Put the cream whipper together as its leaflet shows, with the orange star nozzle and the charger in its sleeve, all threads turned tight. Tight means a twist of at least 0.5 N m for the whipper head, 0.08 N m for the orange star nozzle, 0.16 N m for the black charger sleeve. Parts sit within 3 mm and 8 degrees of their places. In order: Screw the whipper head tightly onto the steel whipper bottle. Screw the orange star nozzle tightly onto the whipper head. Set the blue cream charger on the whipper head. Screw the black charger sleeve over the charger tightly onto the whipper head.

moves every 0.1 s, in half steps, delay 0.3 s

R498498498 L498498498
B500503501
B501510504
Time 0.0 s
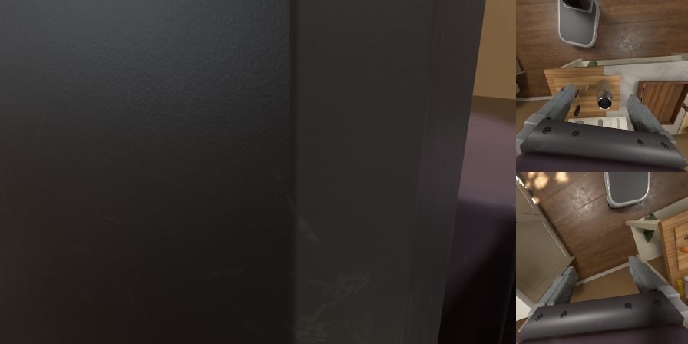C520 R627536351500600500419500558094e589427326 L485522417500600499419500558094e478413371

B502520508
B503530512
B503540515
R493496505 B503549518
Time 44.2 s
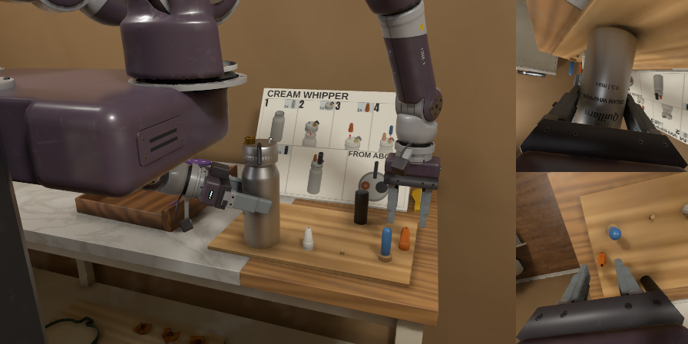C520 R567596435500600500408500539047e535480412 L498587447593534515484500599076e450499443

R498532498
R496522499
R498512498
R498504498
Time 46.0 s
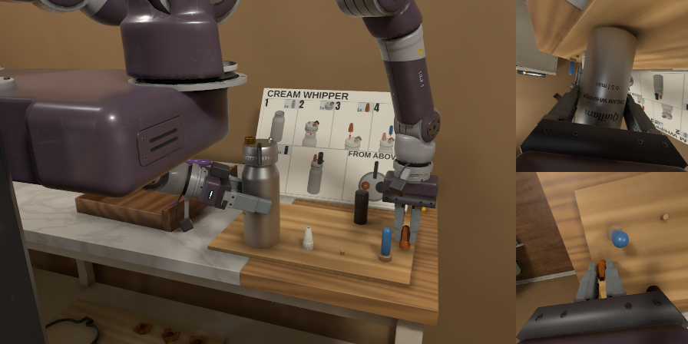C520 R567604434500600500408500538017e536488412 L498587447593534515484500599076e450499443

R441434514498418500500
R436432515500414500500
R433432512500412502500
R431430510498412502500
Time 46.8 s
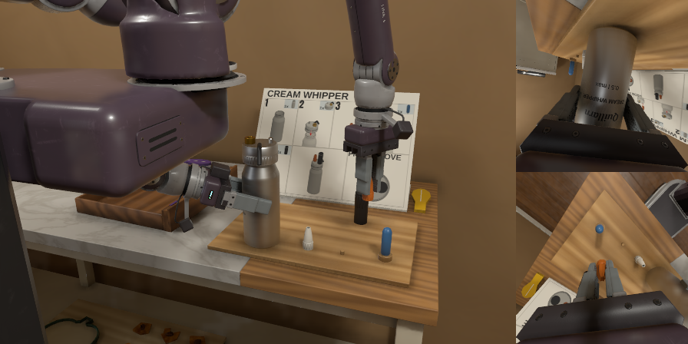C520 R546578439500600500418501443017e522460416 L498587447593534515484500599076e450499443

R432436508498412502500
R433438510498412502500
R433442510498412502500
R433444510500412500500
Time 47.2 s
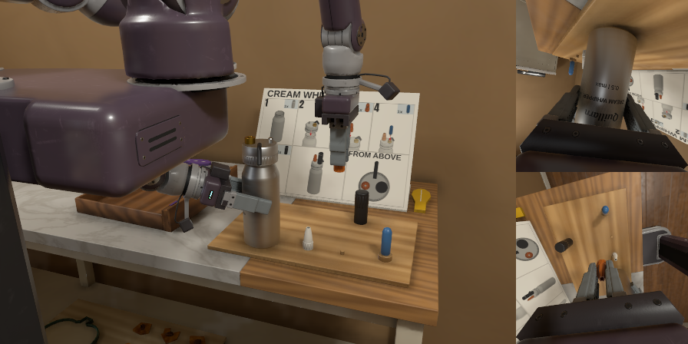C520 R532564441501600500469501405017e511446414 L498587447593534515484500599076e450499443

R435450509500412500500
R435456509500414502500
R437468509498422502500
R441478508498434502500
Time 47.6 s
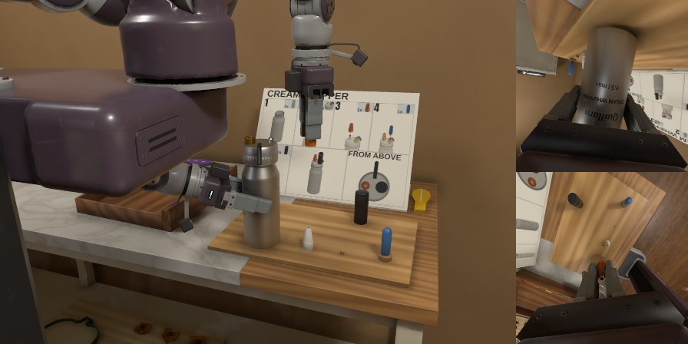C520 R518552444501600500533500406017e500435411 L498587447593534515484500599076e450499443

R455490508500458502500
R469498506500480502500
R482502503
R490500499500498500500
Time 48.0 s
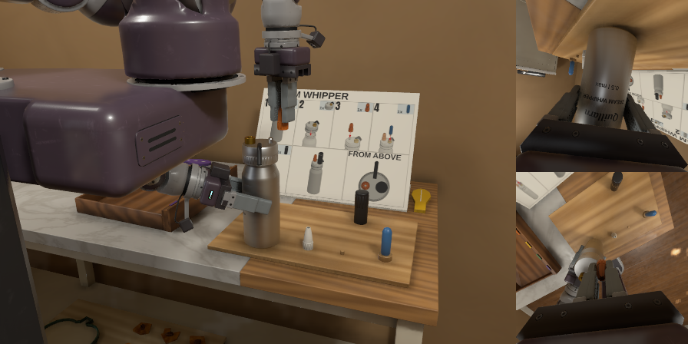C520 R505545445501600500579499438017e491430409 L498587447593534515484500599076e450499443

hold
R496498499
hold
hold
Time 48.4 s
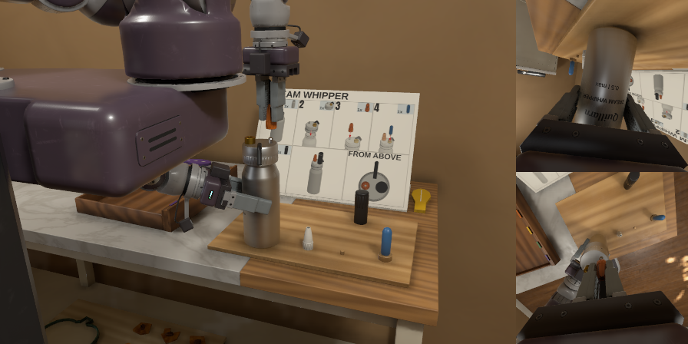C520 R501545447500600500584500446017e489430410 L498587447593534515484500599076e450499443

hold
R498504498
R496510499
R496518499
R498522498
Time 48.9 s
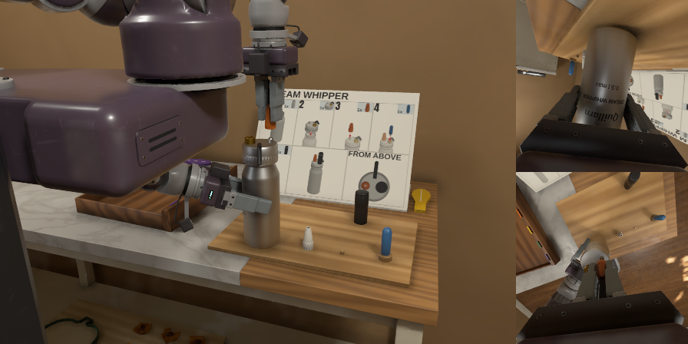C520 R501546447500600500584500446017e489430410 L498587447593534515484500599076e450499443

R498520498502498500500
R498516498
R498510498
R498506498
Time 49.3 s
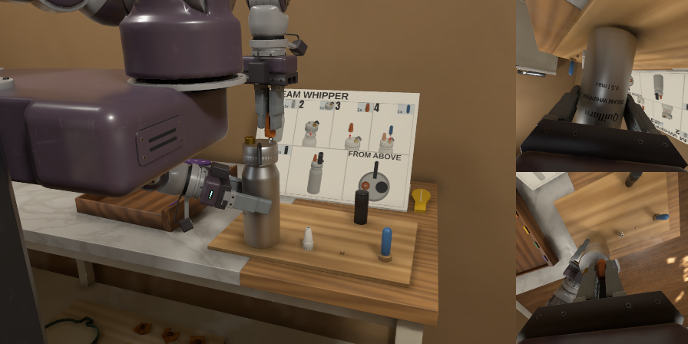C520 R501550446500600499584500446017e489432412 L498587447593534515484500599076e450499443

R496504499
R495504497
hold
hold
R498504498500526500500
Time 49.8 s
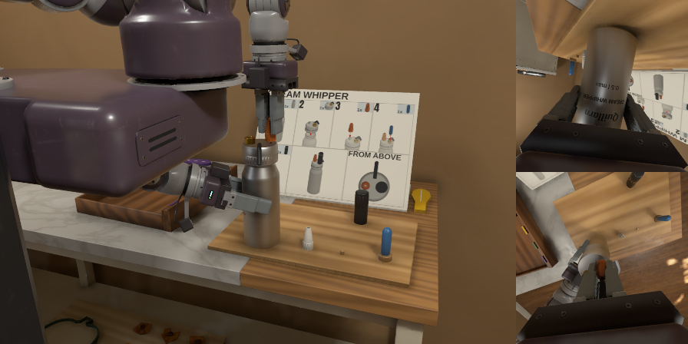C520 R501551447500600500584500446017e490434413 L498587447593534515484500599076e450499443

R497504496500554500500
R495504497500582500500
R495504497500600502500
R497504496500610502500
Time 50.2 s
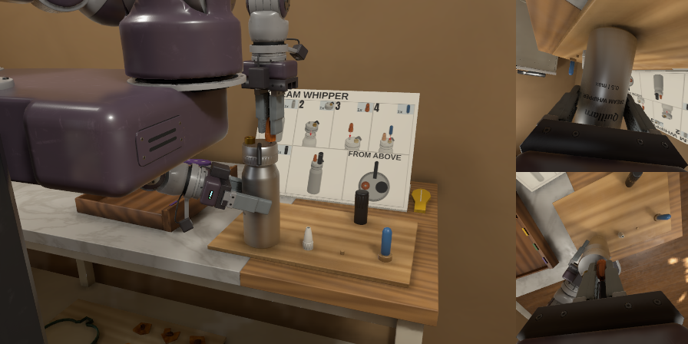C520 R501551447500600500581500441017e490434413 L498587447593534515484500599076e450499443

R498504498498612502500
R496504499498614502500
R495504497500614500500
R495504497500612500500
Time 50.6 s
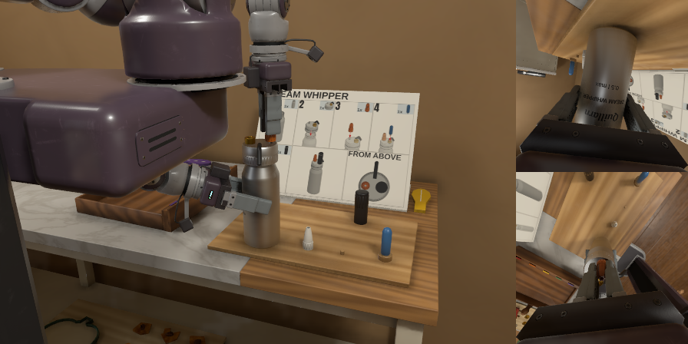C520 R501551447500600500515500401017e490434413 L498587447593534515484500599076e450499443

R497504496500612502500
R497504496500612502500
R495504497500612500500
R495504497498614500500
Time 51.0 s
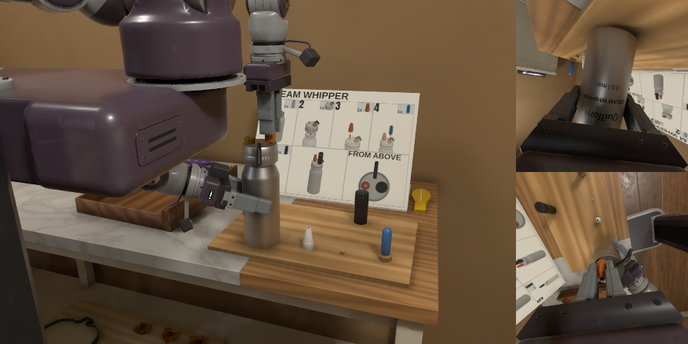C520 R501551447500600500445500416017e490434413 L498587447593534515484500599076e450499443

R497504496500612502500
R497504496500612502500
R495502497500612502500
R495502497500614502500
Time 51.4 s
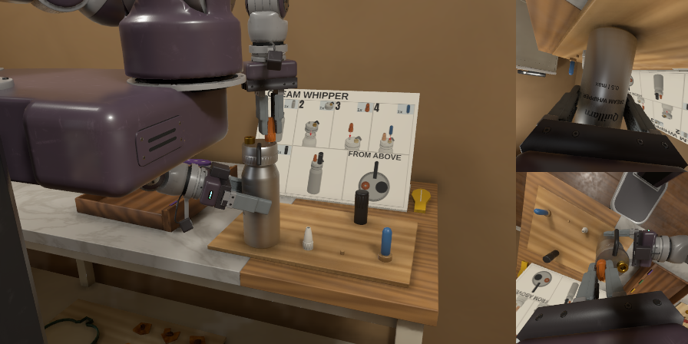C520 R501552447501600500401501483017e489434413 L498587447593534515484500599076e450499443

R495502497500614502500
R495502497500612502500
R495502497500612502500
R495502497500612502500
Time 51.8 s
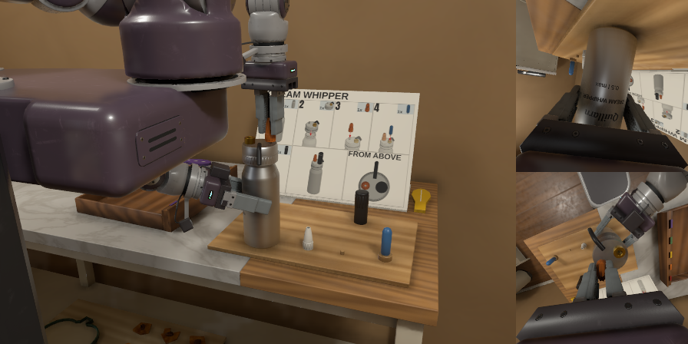C520 R501552447501600500421500561017e490434413 L498587447593534515484500599076e450499443

R495502497500612502500
R495502497500614502500
R495502497500614502500
R495502497500612500500
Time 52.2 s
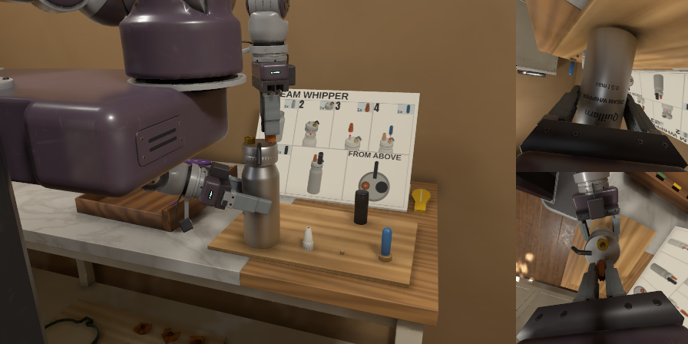C520 R501552447500600500501500600017e490434413 L498587447593534515484500599076e450499443

R495502497500612500500
R495502497500612500500
R497502496500608502500
R498502498500586502500
